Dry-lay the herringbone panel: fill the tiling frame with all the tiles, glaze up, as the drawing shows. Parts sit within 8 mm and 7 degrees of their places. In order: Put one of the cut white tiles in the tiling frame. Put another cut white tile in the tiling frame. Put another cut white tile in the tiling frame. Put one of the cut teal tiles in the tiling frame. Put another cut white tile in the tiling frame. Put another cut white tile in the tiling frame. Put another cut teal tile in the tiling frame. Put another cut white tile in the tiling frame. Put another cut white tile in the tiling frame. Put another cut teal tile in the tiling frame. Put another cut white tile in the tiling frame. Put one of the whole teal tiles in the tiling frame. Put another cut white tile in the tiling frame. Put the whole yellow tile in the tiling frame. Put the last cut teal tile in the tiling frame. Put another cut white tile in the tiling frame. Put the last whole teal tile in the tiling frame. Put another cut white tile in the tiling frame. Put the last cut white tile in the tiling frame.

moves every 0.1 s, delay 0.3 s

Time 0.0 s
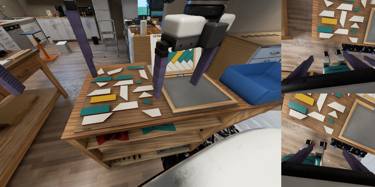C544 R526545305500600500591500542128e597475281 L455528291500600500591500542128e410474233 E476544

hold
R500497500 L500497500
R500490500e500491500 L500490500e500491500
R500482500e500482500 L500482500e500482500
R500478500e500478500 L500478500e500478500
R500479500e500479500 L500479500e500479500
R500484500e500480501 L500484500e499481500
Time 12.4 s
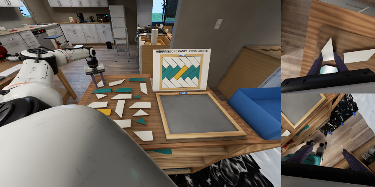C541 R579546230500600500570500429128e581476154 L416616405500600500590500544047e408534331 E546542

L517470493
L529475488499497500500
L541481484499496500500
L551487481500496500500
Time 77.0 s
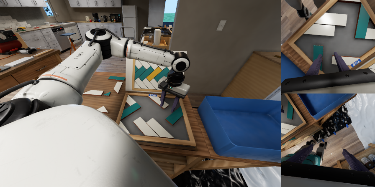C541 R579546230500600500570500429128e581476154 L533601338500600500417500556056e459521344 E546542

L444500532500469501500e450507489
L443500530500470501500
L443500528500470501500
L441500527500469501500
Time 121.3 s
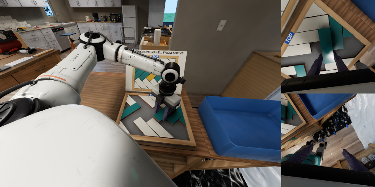C542 R579546230500600500570500429128e581476154 L526608328500600500564500423047e455524345 E546542

L501505501
L501506501
L500507500
L500507500
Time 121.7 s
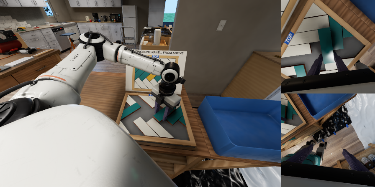C541 R579546230500600500570500429128e581476154 L526608328500600500564500423047e455524345 E546542

L500507500
L500504500
L500502500
L500501500
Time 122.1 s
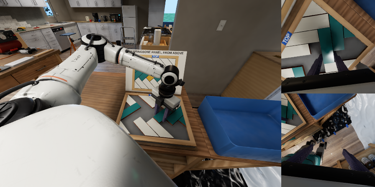C541 R579546230500600500570500429128e581476154 L526612328500600500564500423047e456526345 E546542

hold
hold
L500501500500500500510
L500501500500500500506
hold
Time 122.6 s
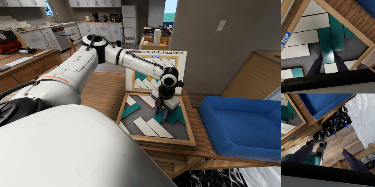C541 R579546230500600500570500429128e581476155 L526613328500600500564500423047e456527345 E546542

hold
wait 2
L500497500
L500490500
L500483500
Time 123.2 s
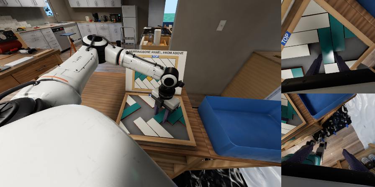C541 R579546230500600500570500429128e581476154 L526613328500600500564500423053e456527345 E546542

L500476500
L500476500
L500481500
L500488500
